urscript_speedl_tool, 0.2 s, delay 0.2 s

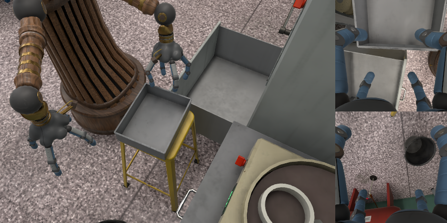R -405 874 417, 1 100 -1, 4 -1 -100, 195, tips 0 -110 179, 109 0 179, 0 109 179, -109 0 179. L -9 886 732, 4 94 -35, -94 -8 -32, 132, tips 0 76 179, 75 0 179, 0 -76 179, -76 0 179. Camera 1670, -1 84 54, 100 2 0

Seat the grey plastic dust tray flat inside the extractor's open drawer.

speedl(in_tool([0.000, 0.000, 0.000, 0.00, 0.00, 0.00]), a=5) # right
rq_move(0) # right
set_thumb([0.000, 0.000, 0.000]) # right
set_index([0.000, 0.000, 0.000]) # right
set_middle([0.000, 0.000, 0.000]) # right
set_ring([0.000, 0.000, 0.000]) # right
speedl(in_tool([-0.013, 0.013, 0.097, 0.00, 0.00, 0.03]), a=5) # left
rq_move(103) # left
set_thumb([0.000, -0.020, 0.000]) # left
set_index([-0.019, 0.000, 0.000]) # left
set_middle([0.000, 0.019, 0.000]) # left
set_ring([0.019, 0.000, 0.000]) # left
